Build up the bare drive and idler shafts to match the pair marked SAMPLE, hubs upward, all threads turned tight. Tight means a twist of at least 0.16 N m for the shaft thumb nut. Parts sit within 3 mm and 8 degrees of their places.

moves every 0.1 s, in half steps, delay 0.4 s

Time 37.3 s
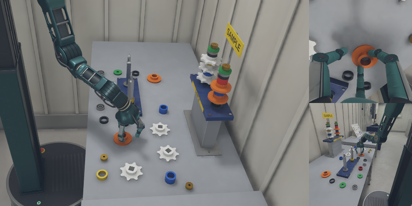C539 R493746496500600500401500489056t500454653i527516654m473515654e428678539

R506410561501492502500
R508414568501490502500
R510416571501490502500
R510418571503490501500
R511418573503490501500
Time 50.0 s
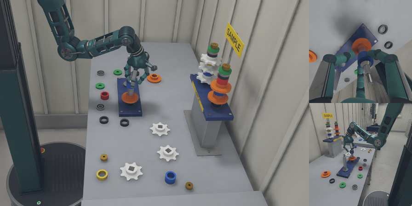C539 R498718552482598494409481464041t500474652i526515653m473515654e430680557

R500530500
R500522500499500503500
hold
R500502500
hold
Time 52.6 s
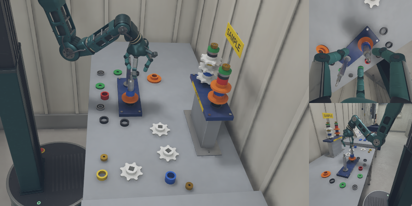C539 R501701556500600500408500460067t500458652i536521652m464521653e431679556

R533552587502484499500
R533552587502484499500
R532552590501484497500
R531554591501484497500
R528554590502484499500
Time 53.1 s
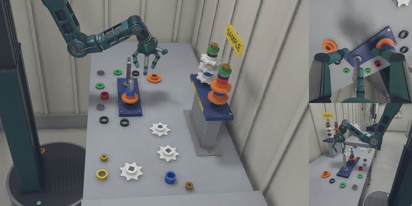C539 R511712578499600500415499447067t500458652i536521652m464521653e436678562

R530552589502484499500
R529550588501484497500
R527548581501484497500
R522538564502488499500
R514526543502492499500
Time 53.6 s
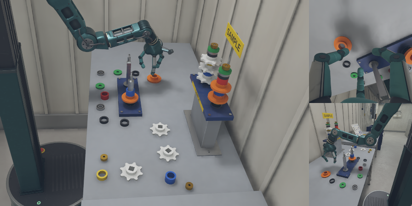C539 R519726602499600500424499435067t500458652i536521652m464521653e444673571

R507512519
R501504506
hold
hold
R501514497t500505500i496498500m505497500
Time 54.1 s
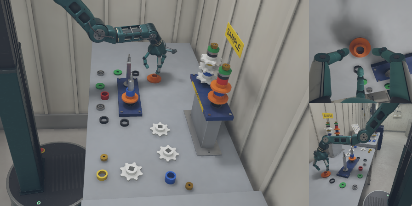C539 R524735616499600499430499428067t500458652i536521652m464521653e452667579

R501530497
R501546497t500505500i496498500
R501552497t500505500i496498500m505497500
R499544498502500499500t500505500i496498500m505497500
R500528500t500505500i496498500m505497500
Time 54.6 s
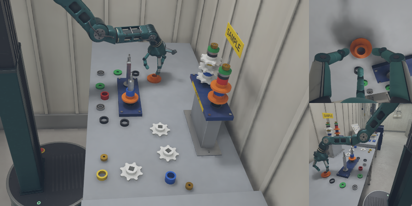C539 R524739616499600500430500428059t500463652i533519652m468519653e453667579

R500514500t500505500i496498500m505497500
Rt500505500i496498500m505497500
Rt500505500i496498500m505497500
Rt500505500i496498500m505497500
Rt500499500i496498500m501499499
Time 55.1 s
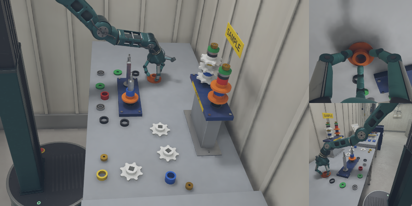C539 R524747616500600501430500428047t500469652i529517652m473515653e456664580

Rt500503499i497498499m505497498
Rt500508497i491495496m511493495
Rt500513495i486492494m516491493
Rt500510496i489494495m513492494
hold
R500498500
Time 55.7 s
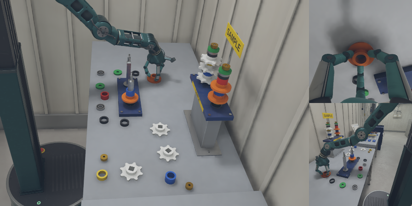C539 R524747616500600501430500428039t500472653i525515652m477513653e456664580

R500488500e499490498
R500472500e499474498
R500458500e499462498
R499456498e499458498
R499464498e500460500
R500480500t500511496i487492495m514491494e503474501
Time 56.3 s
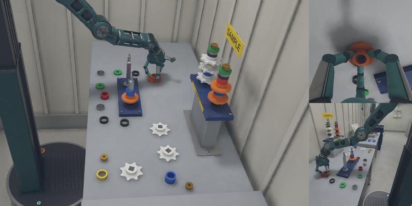C539 R524745616500600501430500428038t500473652i525514652m477513653e455662580

Rt500512495i486491494m516490492e501490502
Rt500513495i485491493m517490492
hold
Rm517490492
R499498498i485491494m516490492
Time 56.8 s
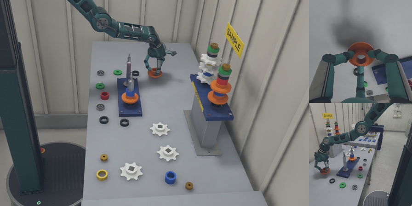C539 R524737616500600501430500428038t500473652i525514652m477513653e456654580

R497492490t500512496i486492495m515490493
R492482479
R484464461500502500500t500511496i488492495m514491494
R475444443500504500500m514491494
R469434428500506500500t500510496i488493495m513491494
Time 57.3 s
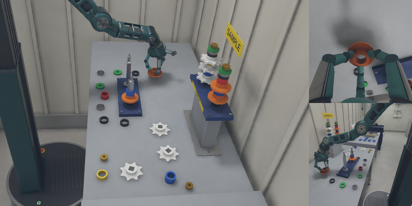C539 R524737615500600501430500428038t500473652i525514652m478513652e455655579

R466430423500506500500m513491494
R466428420498506501500
R467428422498506501500
R467430422499506503500
R465430421499506503500i489493495m513492494
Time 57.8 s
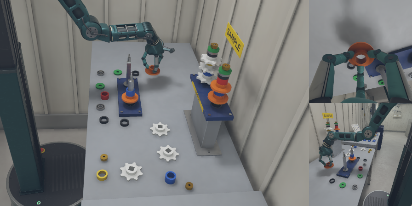C539 R519724602501600501428501430038t500473652i525514652m477513652e441665569

R462430420499506503500i489493495m513492494
R462432420498506501500i489493495m513492494
R461434418498506501500m513491494
R460438417499506503500
R459456415499506503500m513491494
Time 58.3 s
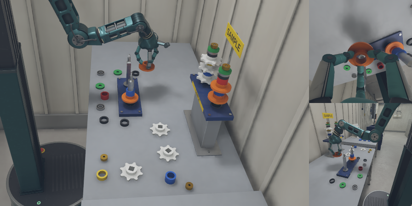C539 R509706582501600501424501435038t500473652i525514652m477513652e433669562

R459478415499506503500m513491494
R465500430499506503500m513491494
R475514450i489493496m512491495
R486516473498502501500i489493496m512491495
R497506490m512491494
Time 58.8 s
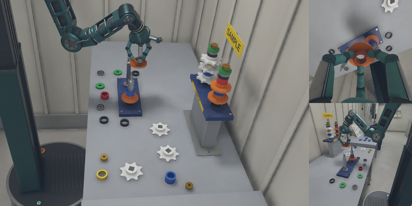C539 R497691558501600501420501439038t500473652i525514652m477513652e429670556

Ri489493495m513491494
Ri489493495m513491494
R500500500i489493495m512491494
R500508500m512491494
R501518502i489493496m512491495
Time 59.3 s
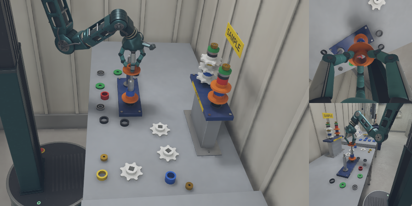C539 R494693551500600501419500441038t500473652i525514652m477513653e425671554

R502530503498500501500i489493496m512491495
R502538503i489493496m512491495
R501542502m513491494
R500544500i489493495m513491494
R497548499i489493495m512491494
